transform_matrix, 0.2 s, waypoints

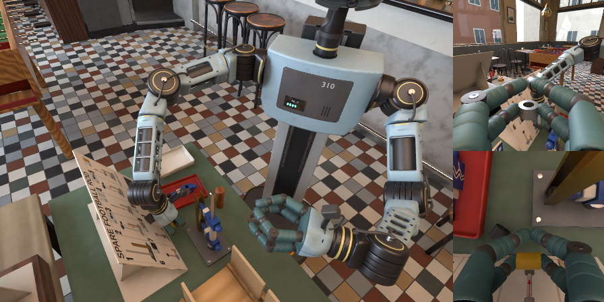R 491 -286 74, -25 14 -96, 49 87 0, 0, tips 18 -4 130, 19 9 130, -19 17 131, -19 -18 131. L 563 -15 409, 4 -100 0, -100 -4 0, 4, tips 19 11 129, 19 -9 128, -19 -18 131, -19 19 131. Base. Camera 844 25 847, -66 -26 -70, -40 92 3
right matrix: -0.832 0.493 -0.253 0.491 0.473 0.870 0.141 -0.286 0.290 -0.002 -0.957 0.074; gripper: 0.000; thumb: 0.018 -0.004 0.130; index: 0.019 0.009 0.130; middle: -0.019 0.017 0.131; ring: -0.019 -0.018 0.131
left matrix: -0.001 -0.999 0.038 0.563 0.001 -0.038 -0.999 -0.015 1.000 -0.001 0.001 0.409; gripper: 0.004; thumb: 0.019 0.011 0.129; index: 0.019 -0.009 0.128; middle: -0.019 -0.018 0.131; ring: -0.019 0.019 0.131
base: 0.000 0.000 0.000

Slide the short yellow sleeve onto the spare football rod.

right matrix: -0.873 0.455 -0.176 0.444 0.447 0.890 0.087 -0.329 0.196 -0.003 -0.981 0.094; thumb: 0.018 -0.002 0.129; index: 0.019 0.006 0.129; middle: -0.019 0.013 0.129; ring: -0.019 -0.013 0.129
left matrix: -0.002 -0.999 0.039 0.563 0.000 -0.039 -0.999 -0.016 1.000 -0.002 0.000 0.410; index: 0.019 -0.009 0.127; middle: -0.019 -0.009 0.128; ring: -0.019 0.009 0.128
